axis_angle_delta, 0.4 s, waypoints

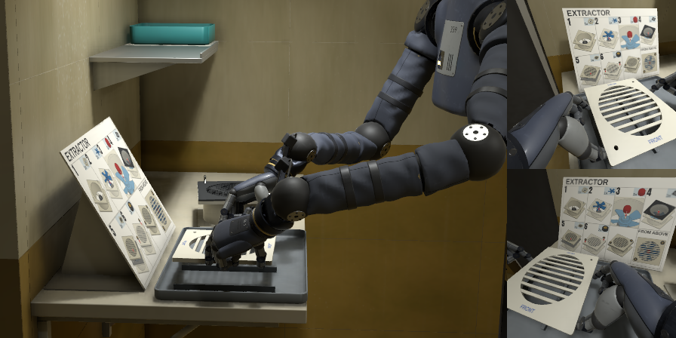R 568 104 66, 12 56 -82, 98 -18 1, 57, tips 12 -2 124, 14 95 126, 6 44 73, -10 40 65, -21 39 59. L 602 303 67, -8 -56 -82, -99 16 -1, 54, tips 12 0 125, 13 -95 125, 6 -44 73, -10 -40 65, -22 -39 58. Camera 710 1782 563, -9 -97 -21, -100 9 1

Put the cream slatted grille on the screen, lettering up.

right position: 0.2 -7.1 3.9; rotation: 0.14 0.04 0.99 1.6; gripper: 5.6; thumb: 0.3 0.1 0.0; index: 0.1 0.1 0.0; middle: 0.0 0.0 0.0; ring: 0.0 0.0 -0.1; little: 0.0 0.0 0.0
left position: -0.3 -7.6 3.9; rotation: -0.34 -0.11 0.93 1.2; gripper: 5.4; thumb: 0.3 0.0 0.0; index: 0.2 0.1 0.0; middle: 0.0 0.0 0.0; ring: 0.0 0.0 0.0; little: 0.0 0.0 0.0
